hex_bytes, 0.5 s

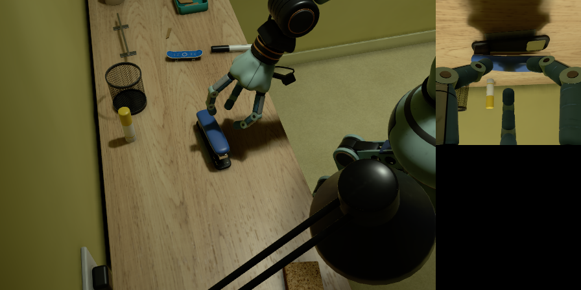R 17 678 602, -46 87 -19, -18 -30 -94, 49, tips 0 -31 147, 30 17 146, -28 16 147. Camera 769, 0 80 60, 100 0 0

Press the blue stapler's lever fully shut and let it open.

7DB92E80084E8337A7CA28008798007B77CD7FF85D7CA800
